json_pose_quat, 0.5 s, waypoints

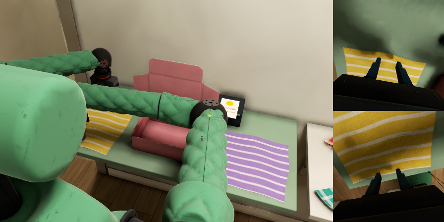R 614 290 844, 0 0 -100, -9 -100 0, 42. L 853 267 845, 0 0 -100, -9 -100 0, 42. Base. Camera -92 -261 1689, 73 19 -66, 26 -97 0
{"right": {"position": [0.614, 0.290, 0.844], "rotation": [0.000, 0.999, -0.046, -0.001], "gripper": 0.042}, "left": {"position": [0.853, 0.267, 0.845], "rotation": [0.001, 0.999, -0.046, 0.001], "gripper": 0.042}, "base": [0.000, 0.000, 0.000]}

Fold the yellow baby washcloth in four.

{"right": {"position": [0.613, 0.289, 0.814]}, "left": {"position": [0.853, 0.268, 0.813]}}
